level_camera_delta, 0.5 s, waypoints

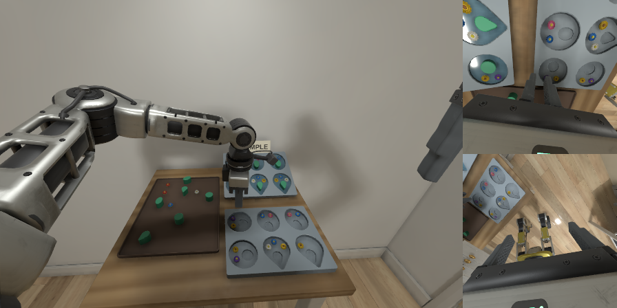R 258 97 120, 0 100 0, 90 0 -44, 110. L 22 364 376, 1 100 0, -8 0 -100, 17. Base. Camera 431, 0 49 87, 100 0 0

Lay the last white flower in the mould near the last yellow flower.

R500500500 L358515596500488500500 B500500500
